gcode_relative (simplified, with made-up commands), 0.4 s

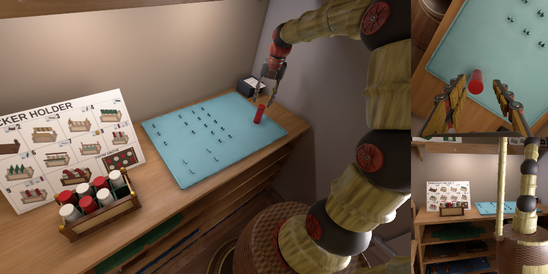R 559 -242 957, 0 1 -100, 74 67 1, 50. Base. Camera 58 383 1458, 58 -38 -72, -49 -87 7

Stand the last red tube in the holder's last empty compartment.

G91 G1 X3.2 Y-15.4 Z-7.0 A0.3 B0.2 C-0.6 S50.3
